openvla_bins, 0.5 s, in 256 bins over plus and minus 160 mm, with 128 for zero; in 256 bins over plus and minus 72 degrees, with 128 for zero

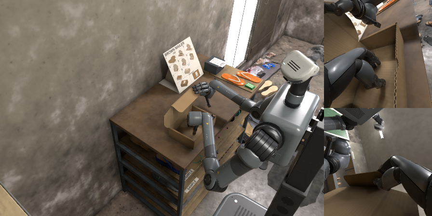R 193 -92 1606, -82 17 -54, 46 -37 -81, 0, tips 18 40 122, 24 55 125, 6 52 124, -13 49 122. L 193 126 1673, 0 73 68, -5 68 -73, 47, tips 16 -14 123, 26 -78 124, 6 -77 124, -15 -78 121. Base. Camera 1249, 0 -73 -68

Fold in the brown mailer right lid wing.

127 127 126 128 127 129 0 128 128 128 128 128 128 128 128 128 128 128 128 128 128 128 128 128 128 84 128 128 128 128 128 128 128 128 128 128 128 128 128 128 128
